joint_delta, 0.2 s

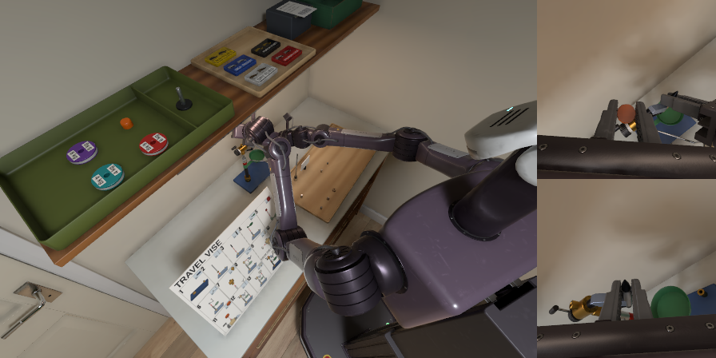R joints 67 5 -81 52 -11 -5 -63, 735 163 217, 64 68 -35, 29 -64 -71, 12. L joints 35 4 -13 96 36 -82 133, 696 228 321, 74 10 -66, -20 -91 -37, 22. Torso joints 834. Base. Camera 15 390 988, 55 -20 -81, -41 -91 -5

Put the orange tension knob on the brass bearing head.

R500501501501501501500488 L520465543461510474513478 B500500500
